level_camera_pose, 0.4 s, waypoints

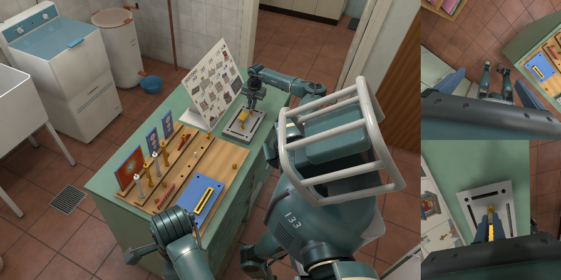R 198 1018 1131, 0 100 0, 89 0 -46, 10. L -72 708 241, 0 100 0, -5 0 100, 110. Base. Camera 1108, -1 75 66, 100 1 0
R550755533500600500589500454010 L482677310500600500495500600110 B500500500

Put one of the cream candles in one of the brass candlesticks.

R550755533500600500588500453022 L482677311500600500495500600110
